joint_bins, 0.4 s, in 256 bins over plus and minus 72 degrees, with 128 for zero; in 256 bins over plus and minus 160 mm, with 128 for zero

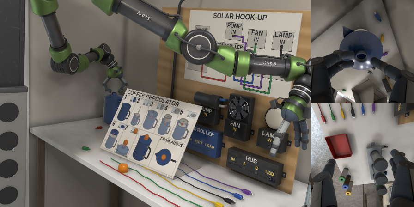R joints 42 58 32 -29 -117 -51, 540 -688 1060, 0 3 -100, 100 4 0, 126, tips 0 -75 146, 12 74 147, -12 74 147. L joints 33 25 78 38 -82 118, 612 457 994, 2 -2 -100, 86 -50 3, 34, tips 0 26 130, 12 -24 130, -12 -25 130. Torso joints 761. Base. Camera -375 -1247 1382, 59 78 -22, 81 -59 7

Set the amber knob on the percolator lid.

128 129 126 128 129 129 255 128 128 128 128 128 128 128 128 128 128 129 133 128 123 132 69 128 128 128 128 127 128 128 128 128 128 128 128 128
